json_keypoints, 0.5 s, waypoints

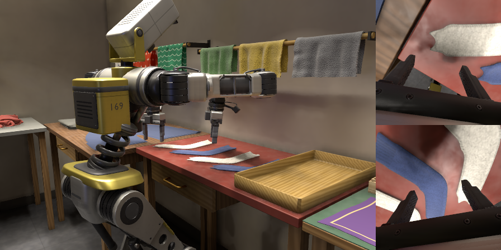R 419 -71 839, -3 9 -100, -74 -67 -4, 84. L 333 222 811, 0 0 -100, 22 -98 0, 84. Base. Camera -580 -852 1130, 72 67 -18, 68 -73 -2
{"right": {"points": [422.7, -82.4, 958.9, 457.5, -36.7, 841.4, 380.3, -106.2, 837.4]}, "left": {"points": [333.5, 221.6, 930.7, 344.3, 170.9, 810.6, 321.8, 272.8, 810.9]}, "base": [0.0, 0.0, 0.000]}

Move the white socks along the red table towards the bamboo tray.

{"right": {"points": [481.3, -15.2, 940.6, 524.6, 14.9, 823.2, 435.7, -12.0, 820.3]}, "left": {"points": [353.0, 215.6, 926.2, 366.6, 171.3, 806.1, 339.6, 260.6, 806.3]}, "base": [0.1, 0.0, 0.000]}
